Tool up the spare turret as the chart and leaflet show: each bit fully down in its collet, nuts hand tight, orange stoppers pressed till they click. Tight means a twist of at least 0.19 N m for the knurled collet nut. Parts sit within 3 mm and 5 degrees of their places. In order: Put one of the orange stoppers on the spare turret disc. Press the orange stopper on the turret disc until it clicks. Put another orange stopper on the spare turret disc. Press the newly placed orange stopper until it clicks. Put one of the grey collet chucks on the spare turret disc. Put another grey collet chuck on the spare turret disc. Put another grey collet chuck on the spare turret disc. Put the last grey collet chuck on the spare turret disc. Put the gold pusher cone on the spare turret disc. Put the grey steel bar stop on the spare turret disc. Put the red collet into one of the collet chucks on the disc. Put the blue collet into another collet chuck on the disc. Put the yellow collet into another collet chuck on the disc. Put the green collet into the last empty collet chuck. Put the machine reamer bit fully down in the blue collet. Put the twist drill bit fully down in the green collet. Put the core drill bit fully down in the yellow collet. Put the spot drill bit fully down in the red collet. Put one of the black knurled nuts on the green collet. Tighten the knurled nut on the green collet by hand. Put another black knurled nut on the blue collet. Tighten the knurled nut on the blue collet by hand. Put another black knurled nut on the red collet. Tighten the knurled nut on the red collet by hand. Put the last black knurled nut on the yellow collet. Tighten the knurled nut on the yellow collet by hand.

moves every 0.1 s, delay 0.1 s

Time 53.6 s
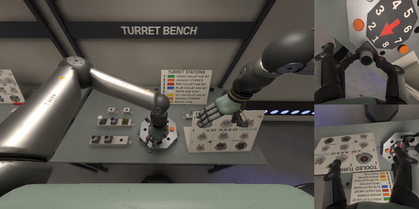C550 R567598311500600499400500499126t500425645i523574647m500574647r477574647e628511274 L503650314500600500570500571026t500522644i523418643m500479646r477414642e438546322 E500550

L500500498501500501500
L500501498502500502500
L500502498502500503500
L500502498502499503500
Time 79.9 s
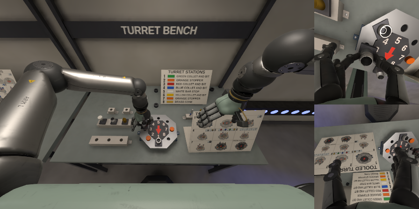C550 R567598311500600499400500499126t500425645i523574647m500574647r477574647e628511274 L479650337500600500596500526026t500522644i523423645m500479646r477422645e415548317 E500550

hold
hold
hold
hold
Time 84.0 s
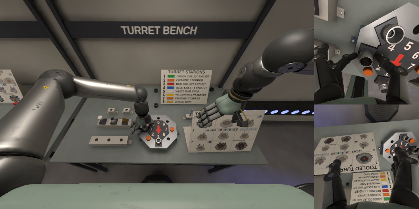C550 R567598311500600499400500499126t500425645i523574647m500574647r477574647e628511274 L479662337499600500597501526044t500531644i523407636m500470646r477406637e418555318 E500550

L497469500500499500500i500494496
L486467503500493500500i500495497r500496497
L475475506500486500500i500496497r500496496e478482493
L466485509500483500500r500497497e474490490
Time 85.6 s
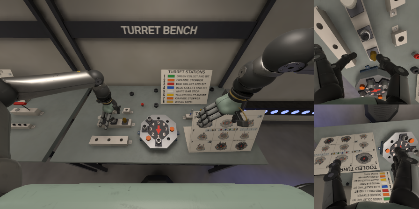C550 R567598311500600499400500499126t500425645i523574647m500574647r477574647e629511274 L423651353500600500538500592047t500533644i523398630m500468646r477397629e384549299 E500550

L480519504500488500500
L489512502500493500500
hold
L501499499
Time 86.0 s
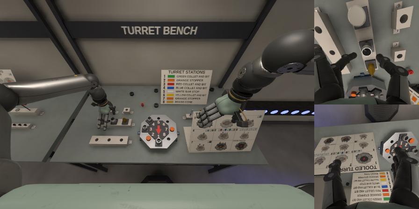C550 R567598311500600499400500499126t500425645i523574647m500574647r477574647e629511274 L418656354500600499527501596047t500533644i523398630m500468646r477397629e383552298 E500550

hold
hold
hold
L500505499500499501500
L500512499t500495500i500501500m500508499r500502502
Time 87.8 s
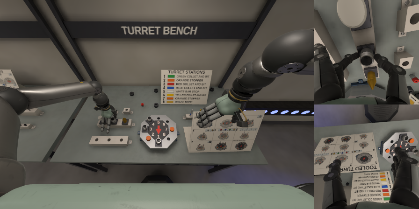C550 R567598311500600499400500499126t500425645i523574647m500574647r477574647e629511274 L418667354500600500525500597030t500525645i523402633m500477647r477399631e385557299 E500550

Lt500487496i500498498m500521492r500501500
Lt500475489i500501501m500538480r500503502
Lt500468484i500503503m500546471r500505504
Li500505504r500505504
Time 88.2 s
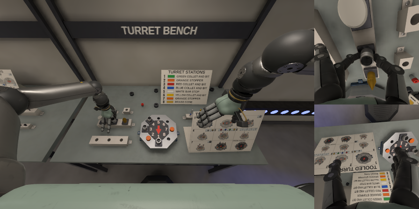C550 R567598311500600499400500499126t500425645i523574647m500574647r477574647e629511274 L418667354500600500524500597026t500523645i523404635m500479646r477405635e385557299 E500550

Lt500467483i500505504m500546470r500504503
Li500505503m500546471
Lt500468484r500502501
Li500503502r500502501
Li500506503
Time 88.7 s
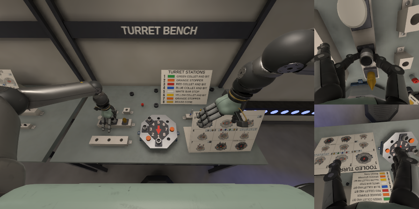C550 R567598311500600499400500499126t500425645i523574647m500574647r477574647e629511274 L418667354500600500524500597026t500523644i523411639m500479646r477411640e385557299 E500550

Lr500504502
hold
L501498499i500505502r500505503
Li500505503r500505503
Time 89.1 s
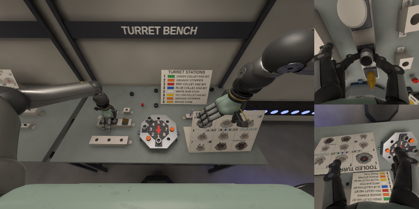C550 R567598311500600499400500499126t500425645i523574647m500574647r477574647e629511274 L418667354500600500524500597026t500523644i523417643m500479646r477415642e385557299 E500550

hold
hold
L500488499
L500477499
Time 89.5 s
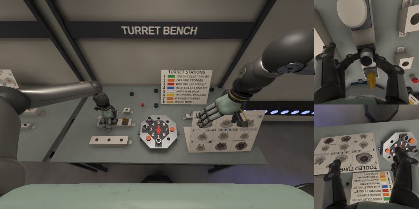C550 R567598311500600499400500499126t500425645i523574647m500574647r477574647e629511274 L418666354500600500525500597026t500523644i523421645m500479646r477419644e385557299 E500550

L500463499
L501452499500501500500
Re499500502 L507447499500504500500e498473498
L514450498500508500500e504467502
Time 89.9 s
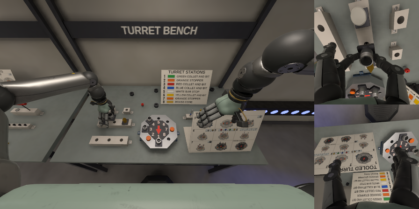C550 R567598311500600499400500499126t500425645i523574647m500574647r477574647e629511274 L419647354500600500527500596026t500523644i523421645m500479646r477419644e382548297 E500550

L528457499500510500500e515465510
L540467499500510500500e524469516
L547480498500510500500
L550488498500510500500
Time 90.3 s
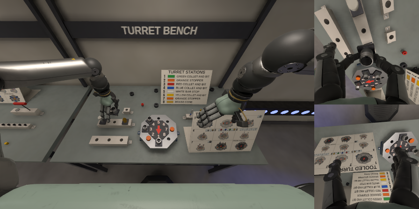C550 R567598311500600499400500499126t500425645i523574647m500574647r477574647e629511274 L432634354500600501539500592026t500523644i523421645m500479646r477419644e387537300 E500550

L553493498500510500500
L553496498500510500500
L553498497500510500500
L552498497500510499500
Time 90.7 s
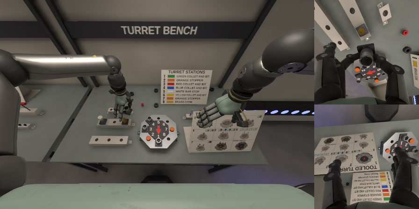C550 R567598311500600499400500499126t500425645i523574647m500574647r477574647e628511274 L454632354499600500553500585026t500523644i523421645m500479646r477419644e399535309 E500550

L552498497500510499500e541498517
L552498498500510500500
L551498498500510500500
L551498498500510499500
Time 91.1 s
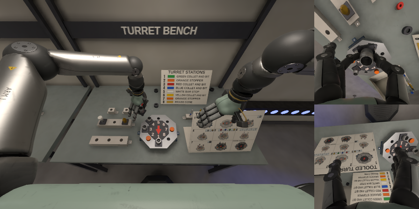C550 R567598311500600499400500499126t500425645i523574647m500574647r477574647e628511274 L480633354499600500567500575026t500523644i523421645m500479646r477419644e422535318 E500550

L551498498500510499500
L552500498501510499500
L551504497501510499500
L549509497500510500500
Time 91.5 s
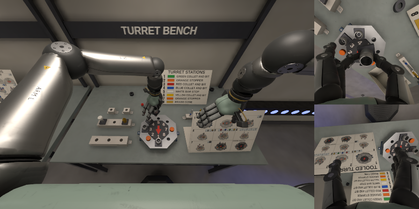C550 R567598311500600499400500499126t500425645i523574647m500574647r477574647e628511274 L503634354500600500577500564026t500523644i523421645m500479646r477419644e441537321 E500550

L544519498500510500500
L536527498501509499500
L522531498501508499500
L509529499501506499500
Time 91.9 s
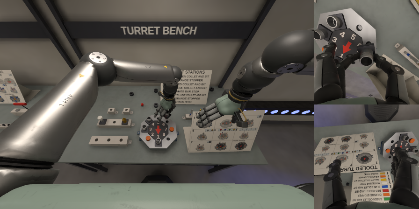C550 R566598311500600499400500499126t500425645i523574647m500574647r477574647e627511274 L519645353500600500585500552026t500523644i523421645m500479646r477419644e458544320 E500550

L501517499501503500500
hold
L499498498
hold
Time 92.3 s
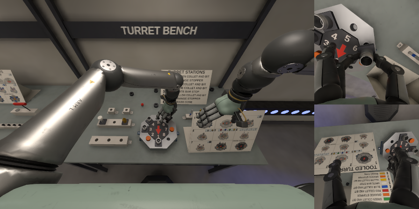C550 R566598311500600499400500499126t500425645i523574647m500574647r477574647e628511274 L520650354500600501587500550026t500523644i523421645m500479646r477419644e460547320 E500550

hold
hold
L497498499
hold
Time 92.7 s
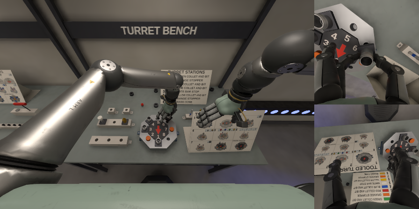C550 R566598311500600499400500499126t500425645i523574647m500574647r477574647e628511274 L519650353500600501587500550026t500523644i523421645m500479646r477419644e460548320 E500550

hold
L499498498
hold
hold
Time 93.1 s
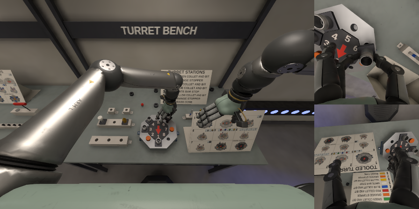C550 R566598311500600499400500499126t500425645i523574647m500574647r477574647e628511274 L519650353500600501587500550026t500523644i523421645m500479646r477419644e460548320 E500550

L499499499
L499500499500500501500
L499501498500499502500
L500502498500499502500
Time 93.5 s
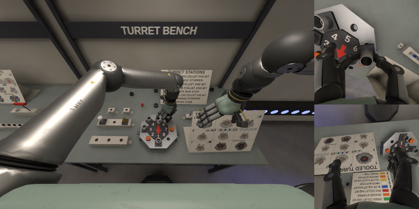C550 R566598311500600499400500499126t500425645i523574647m500574647r477574647e628511274 L519651353499600500586501550026t500523644i523421645m500479646r477419644e461548320 E500550

L500502499500499502500
L499502499
L498503499
L498504498
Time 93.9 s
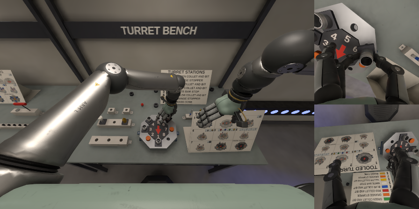C550 R566598311500600499400500499126t500425645i523574647m500574647r477574647e628511274 L519653353497600500586503551026t500523644i523421645m500479646r477419644e463549319 E500550

L498503498
L499503499
L499503499
L499503498
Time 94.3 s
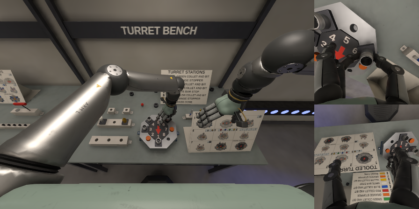C550 R566598311500600499400500499126t500425645i523574647m500574647r477574647e628511274 L519655353497600500586503551026t500523644i523421645m500479646r477419644e464551319 E500550

L499503498
L499503499
L499503499
L499503498
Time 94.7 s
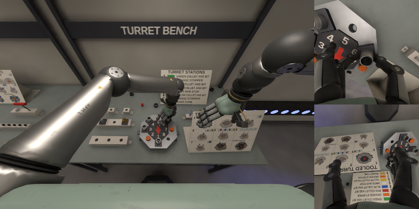C550 R566598311500600499400500499126t500425645i523574647m500574647r477574647e628511274 L519658354497600500586503551026t500523644i523421645m500479646r477419644e465553319 E500550

L499503498
L499503499
L499503499
L499503498
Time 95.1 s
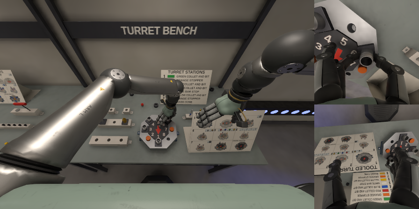C550 R566598311500600499400500499126t500425645i523574647m500574647r477574647e628511274 L519660353497600500586503551026t500523644i523421645m500479646r477419644e465554318 E500550

L499503498
L499503499
L499502498
hold
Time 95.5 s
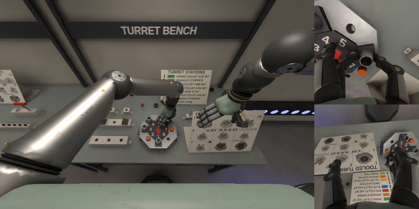C550 R566598311500600499400500499126t500425645i523574647m500574647r477574647e628511274 L519662354497600500586503551026t500522644i523421645m500479646r477419644e466555318 E500550

hold
L499498499
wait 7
Lt500470485i500499499m500545472
L499500498t500485494m500524490
L499502498t500501500i500500501m500501500
L499501498500501500500i500500501m500500501
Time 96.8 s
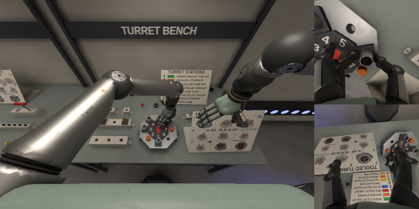C550 R566598311500600499400500499126t500425645i523574647m500574647r477574647e628511274 L519662354497600500586503551028t500523644i523420645m500478646r477419644e466556318 E500550

L499501498m500500501
Lt500501500i500499499m500500499
Li500499499m500500499
Lt500505500i500496498m500495499r500497499
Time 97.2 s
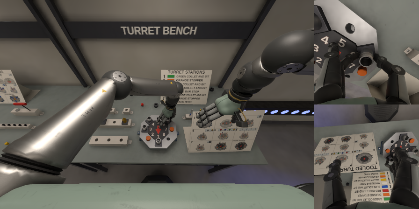C550 R566598311500600499400500499126t500425645i523574647m500574647r477574647e628511274 L519662354497600500586503551031t500525644i523424647m500476647r477419644e466556318 E500550

Lt500508500i500482489m500493499r500489493
Li500483490m500494500r500486490
Lt500503501i500482487m500497501r500490493
L499496499i500491493m500500501r500491493
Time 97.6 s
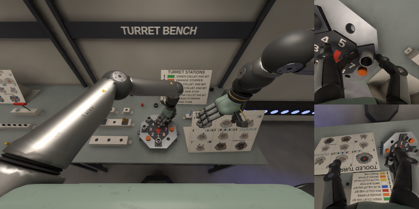C550 R566598311500600499400500499126t500425645i523574647m500574647r477574647e628511274 L519663354497600500586503551044t500531644i523409639m500470646r477410640e466556318 E500550

L499482499i500494495
L496468499i500494495
L481465500500497500500i500495495r500495496
L466472499500493499500r500495496
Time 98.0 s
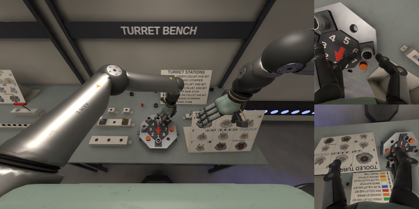C550 R566598311500600499400500499126t500425645i523574647m500574647r477574647e627511274 L516652354497600500585503552043t500532645i523400631m500470647r477406637e460549320 E500550

L454482500500491499500i500498498
L448490500500491499500r500496497
L448494500500491500500r500496497
L448496500499491500500r500496497
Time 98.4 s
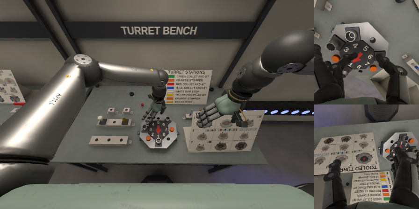C550 R567598311500600499400500499126t500425645i523574647m500574647r477574647e628511274 L496647354498600501577501563043t500531645i523398629m500470647r477402634e438544321 E500550

L449497500499492500500r500496496
L447498500500491500500r500496496
L447498500500491499500
L447498500500491499500
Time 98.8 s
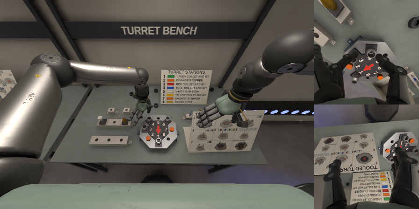C550 R567598311500600499400500499126t500425645i523574647m500574647r477574647e628511274 L473646354499600500568501573043t500531645i523398629m500470647r477398630e417543318 E500550

L448499500500491500500e464495487
L448500500500491500500
L449502500500491500500
L451506500500492500500
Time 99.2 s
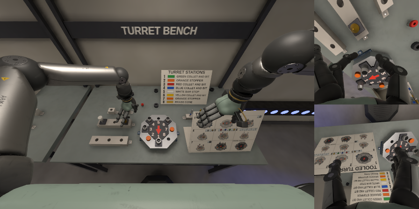C550 R567598311500600499400500499126t500425645i523574647m500574647r477574647e628511274 L451646354500600500558500582043t500531645i523398629m500470647r477397629e401542311 E500550

L462513500500493500500
L474517499500495500500
L489512499500497500500
hold
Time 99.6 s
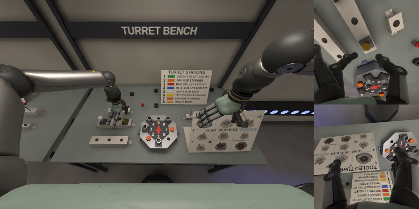C550 R567598311500600499400500499126t500425645i523574647m500574647r477574647e629511274 L439652354500600500551500586043t500531645i523398629m500470647r477397629e395545307 E500550

hold
hold
hold
L499499499
L499502499t500499500m500502500
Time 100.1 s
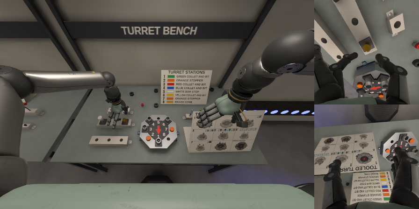C550 R567598311500600499400500499126t500425645i523574647m500574647r477574647e628511274 L439652354500600500551500586043t500531645i523398629m500470647r477397629e394546307 E500550

L499508499t500494499i500501502m500509498r500502502
L499514499t500498500i500499500m500502500r500500501
L500518498t500495499i500501501m500506499
L500519498500499499500t500500501i500501500m500498500
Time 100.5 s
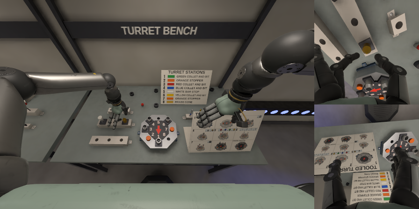C550 R567598311500600499400500499126t500425645i523574647m500574647r477574647e628511274 L439657354500600500551500586036t500529645i523397629m500475646r477397629e395549308 E500550

L500519499t500501500i500499499m500498500
L500516499501499500500t500501500i500497498r500498498
L500512498i500497498
L500507499i500498498
